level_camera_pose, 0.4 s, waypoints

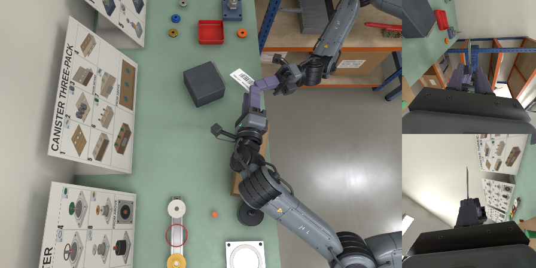R 185 733 397, -88 -27 -38, -25 96 -11, 0. L 161 723 366, 13 15 98, 25 -96 11, 29. Base. Camera 954, 2 95 32, 100 -3 0
R546683349412473462475596489000 L540681341513515598525404511029 B500500500

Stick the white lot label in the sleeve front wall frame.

R546683350412473462475596489000 L540681341513515598526404511000
